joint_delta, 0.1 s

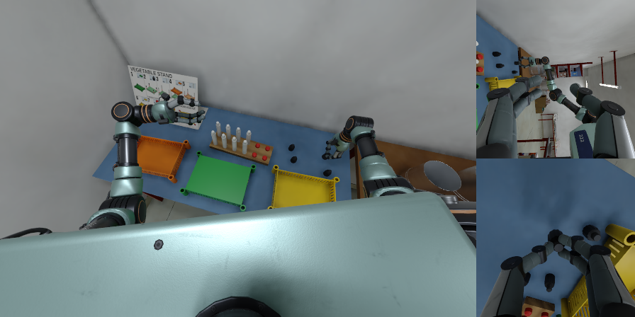R joints 16 35 60 34 -82 159, 466 -529 88, 0 0 -100, -100 -7 0, 5, tips 0 -10 144, 12 13 146, -12 11 145. L joints 21 13 86 103 -91 100, 524 84 416, 0 -100 0, -12 0 99, 44, tips 0 31 146, 12 -29 147, -12 -30 147. Torso joints 826. Base. Camera 117 -8 827, 45 -5 -89, -11 -99 0

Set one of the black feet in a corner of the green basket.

R498492513519495492495t500507497i500493497m500495498 L500500500500500500501t500500500i500500500m500500500 B500500500
